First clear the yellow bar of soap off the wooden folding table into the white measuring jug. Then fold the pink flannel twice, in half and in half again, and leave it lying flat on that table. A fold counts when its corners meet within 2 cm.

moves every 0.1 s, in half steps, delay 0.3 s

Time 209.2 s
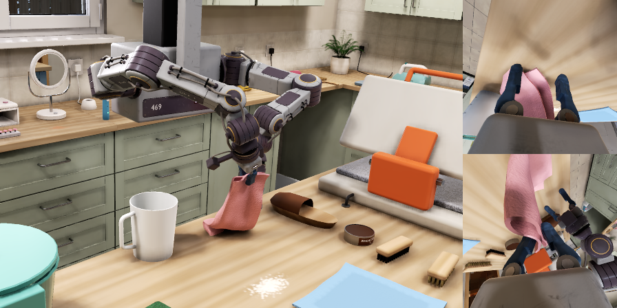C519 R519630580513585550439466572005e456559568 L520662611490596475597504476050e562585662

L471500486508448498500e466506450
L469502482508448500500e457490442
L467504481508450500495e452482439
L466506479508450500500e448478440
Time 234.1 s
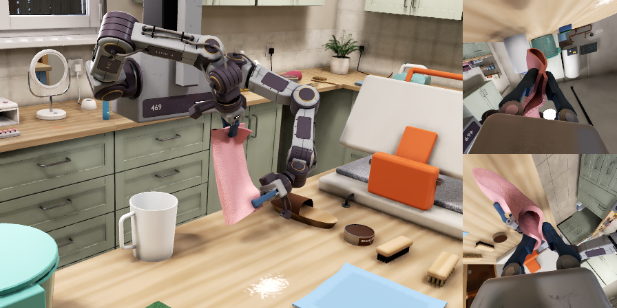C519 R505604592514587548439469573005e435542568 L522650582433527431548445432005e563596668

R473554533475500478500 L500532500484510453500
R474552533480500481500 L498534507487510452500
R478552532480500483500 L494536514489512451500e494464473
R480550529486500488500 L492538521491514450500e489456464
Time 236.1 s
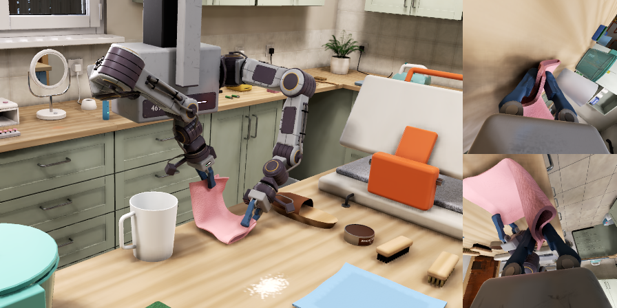C519 R494646608534591525436504577005e442560561 L519668590456564437467423445004e554579649

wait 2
L502498501500500500510e497496497
L503496503500500500516e494496494
L506494505e493490492
L509496508500502500510e494490494
L517496514e494486495
L525496522500500500503e497488497
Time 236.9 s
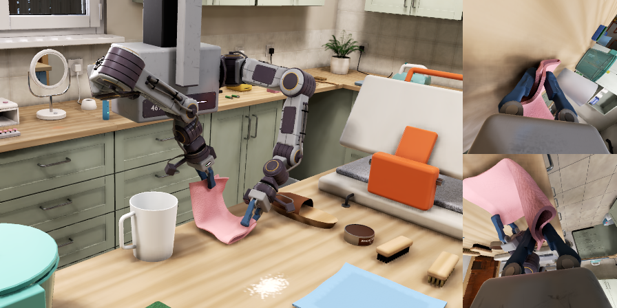C519 R494646608534591525436504577005e442559561 L520668590456564437467423445011e554579649

R503500497503500503500 L533494527502498501500e498482499
R508500491506500506500 L539490532505496503526e498478499
R516504483512500511500 L542482533512488507500
R523506472520500517500 L543472531519484509500
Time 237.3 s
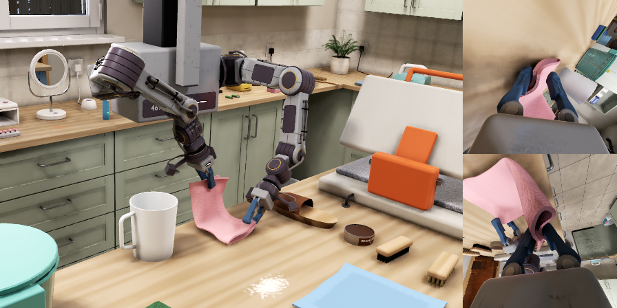C519 R494646608534591525436504577005e442560561 L523667593456564437467423445024e553576648

R529508464525500522500 L532478522517484507500
R533510458528500525500 L518486511
R537514457530500524500
R537518457530500524500
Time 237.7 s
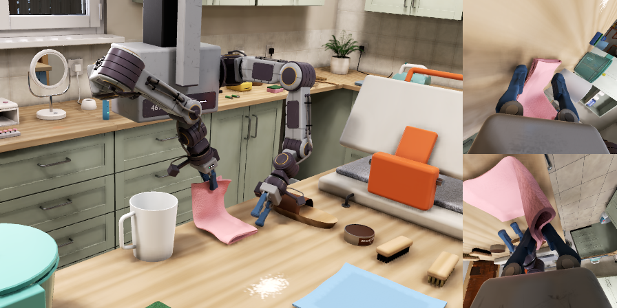C519 R496647606530591530436496577005e442560561 L528665597458566438472425440045e553572649

R538520459530500524500
R534520460528500523500
R525516472
R514510483511500507500
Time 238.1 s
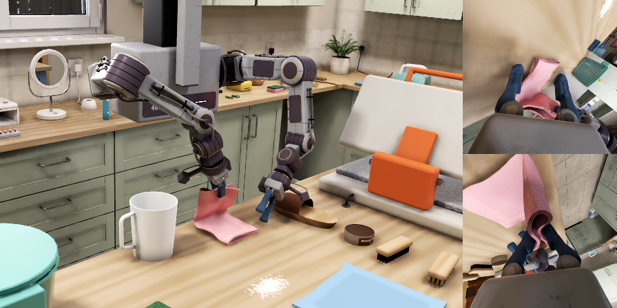C519 R502649598516587546438472574005e447565562 L531663599459568439476428435050e553569650

hold
hold
hold
hold
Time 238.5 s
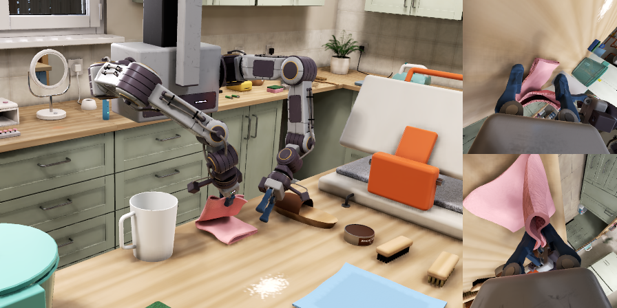C519 R506652594509583555441460570005e451569563 L531663599459568439476428435050e553569650

hold
R514512490507496508500
R527524477515492514500
R537534470520488519500
R537538470520488519500
R532540474517488516500
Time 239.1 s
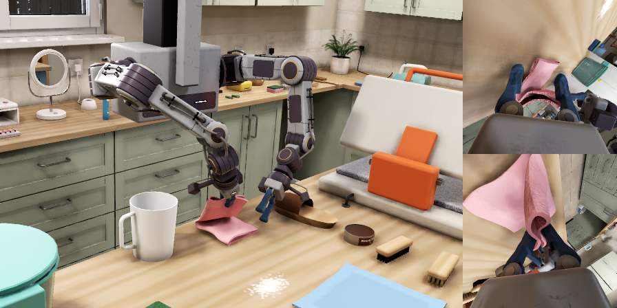C519 R507653593507582557441457569005e455571565 L530663599459568439476428435050e553569650

R529542479515488514500
R523540485512490513500
R514538492510492512500
R506534498509496508500
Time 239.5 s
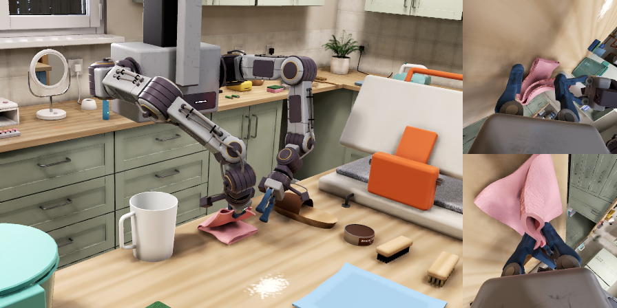C519 R513659588494575566442444559005e467583575 L531663599459568439476428435050e553569650

R499530502506498506500
R495522504
hold
hold
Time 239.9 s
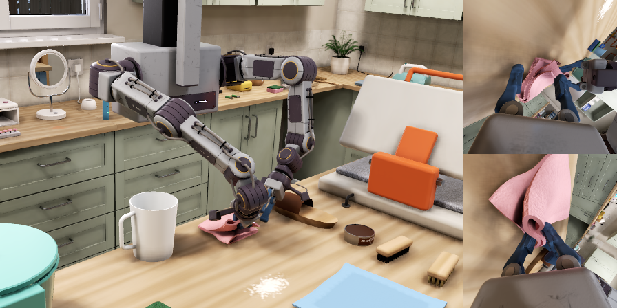C519 R515665587487571570443437553005e471597584 L531663599459568439476428435050e553569650

hold
hold
hold
R495476506499500498500e503456482
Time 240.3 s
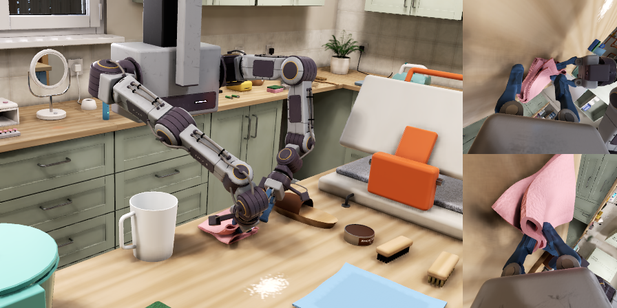C519 R515667587486570570444436553005e471599585 L531663599459568439476428435050e553569650

R489450512
R482426516497498497500
R479416519 L500500500
R477414520498496499500
R477414522
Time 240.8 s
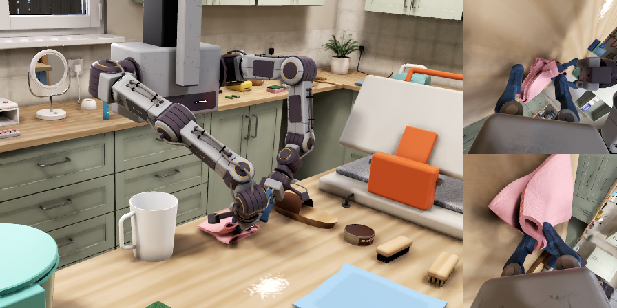C519 R514663588488570570444437553005e471589580 L531663599459568439476428435050e553569650

R481418518
R484422515500500500500
R487430512
R490434509
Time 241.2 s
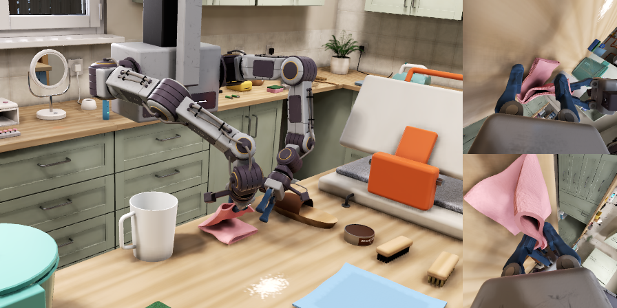C519 R511650591488572569442439554005e466575573 L531663599459568439476428435050e553569650

R494438506
R495444504
R497460503
hold
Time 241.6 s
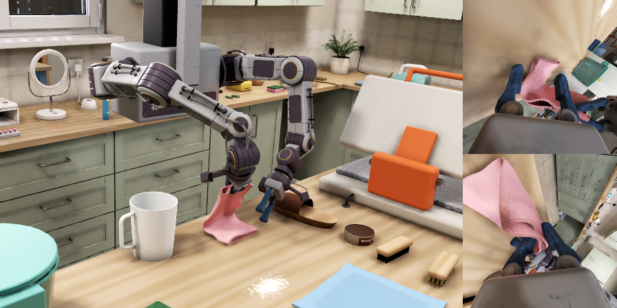C519 R509638593488572568443439554005e461567570 L531663599459568439476428435050e553569650

R500492500
hold
hold
hold
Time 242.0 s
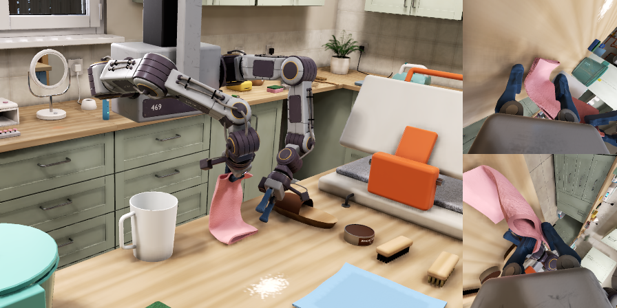C519 R508632593488572568443439554005e460563570 L531663599459568439476428435050e553569650

hold
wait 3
R502486499503500503500
R502476501506500505500
R497492505502500501500
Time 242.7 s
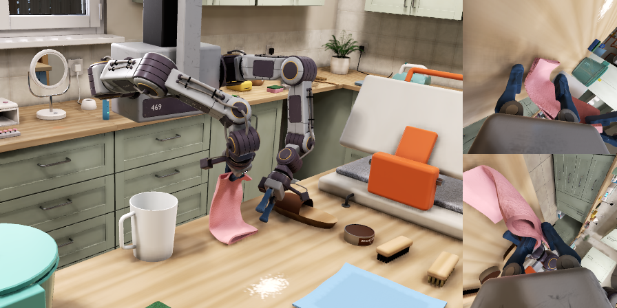C519 R508632593488572569443439554005e460563570 L531663599459568439476428435050e553569650

R491524511496500495500
R486554517491500490500e480530477
R484570517488500487500
R491576513485500484500
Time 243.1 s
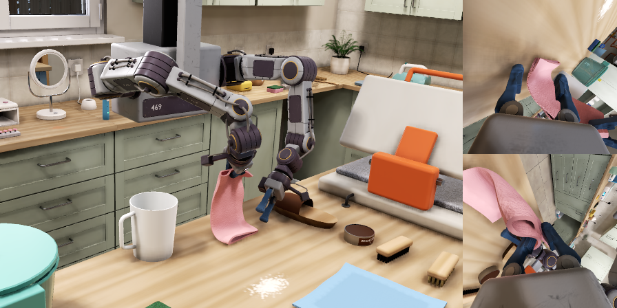C519 R508631594487571569443438554005e460563570 L531663599459568439476428435050e553569650

R498576507482500481500
R510574499482500481500
R518568490485500484500
R528562481494500494500
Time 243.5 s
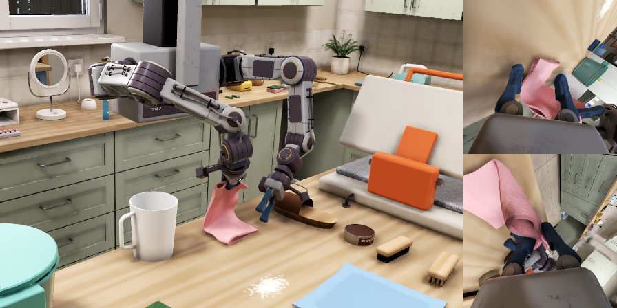C519 R506643596493577564438447558005e457569566 L531663599459568439476428435050e553569650

R534554473504500505500
R535548471512500513500
R536544472515500516500
R531542478515500516500
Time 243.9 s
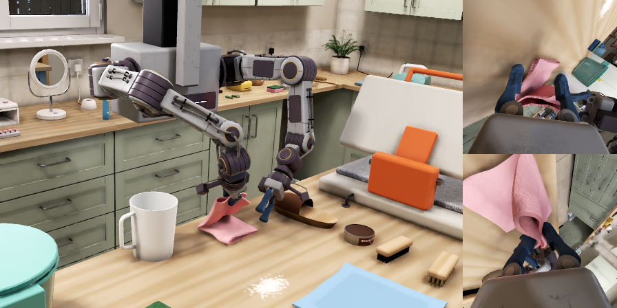C519 R510653594497580560436452560005e460575568 L531663599459568439476428435050e553569650

R526540484515502514500
R520538490512502513500
R511534495510500512500
R502530499509498510500
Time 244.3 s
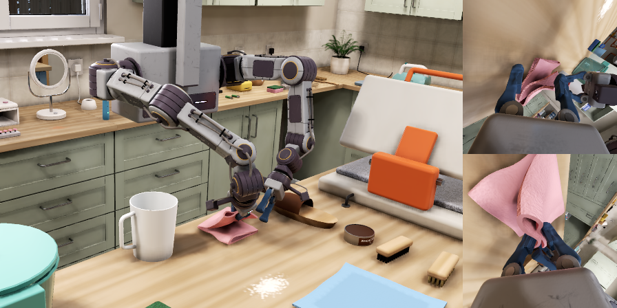C519 R514660590491574566440443556005e469583576 L531663599459568439476428435050e553569650

R495526504
R493518504
R494510502503500503500
R498504501
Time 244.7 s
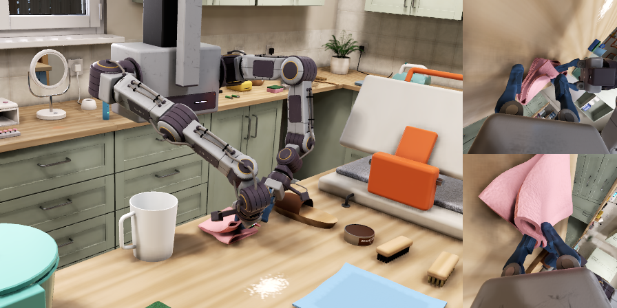C519 R516666589486569571444436552005e473600587 L531663599459568439476428435050e553569650

R500502500501500502500
hold
hold
hold
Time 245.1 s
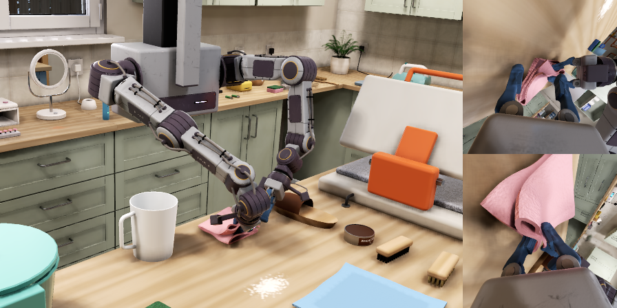C519 R515667589485568571445434551005e472602588 L531663599459568439476428435050e553569650

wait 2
R501500498498502499500
R504498493496504495500e499474482
R505498488494506494500
R505496488494506494500
hold
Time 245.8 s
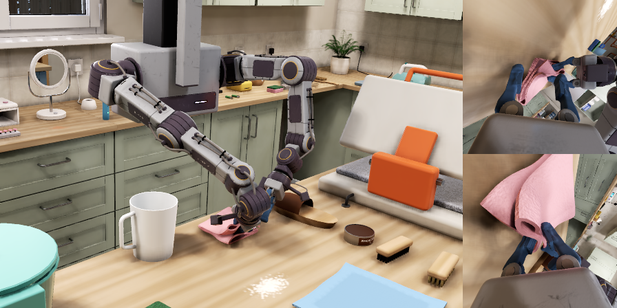C519 R516667589485569571445435552005e472602588 L531663599459568439476428435050e553569650

hold
hold
hold
L500478506510494512503
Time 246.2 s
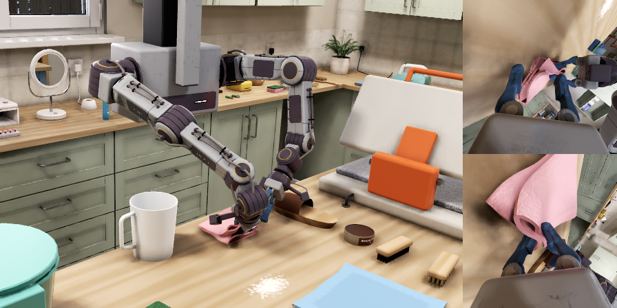C519 R516666587490571569444438556005e472597584 L531663599459568439476428435050e553569650

R500498500 L500454513517488522506
R498492501499500498500 L500436519522484531500
R497484503497500497500 L498432521525482534503
R490472507494500494500 L496436520526482536500
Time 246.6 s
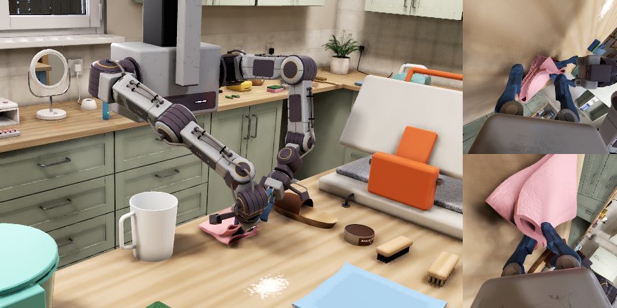C519 R516666587490572569444438556005e472597584 L530660600457568441481429432056e554566651

R485462511491498492500 L493440519526480536500
R481454514488496489500 L491450517526480536500
R480452517488496489500 L488460516526480536500
R479456519488498487500 L486472515526482536500
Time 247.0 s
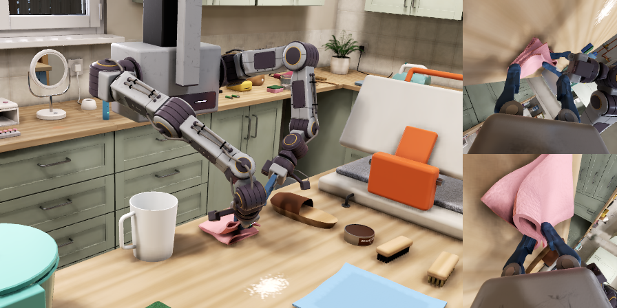C519 R516664588492573568443441557005e471592581 L530651603451568445499436423059e554559654

R477460520487498485500 L483482513526482536503
R475464522485500486500 L481492512524482537500
R475468522485498484500 L479498513524480537503
R476472524485500484500 L478500511524480537500
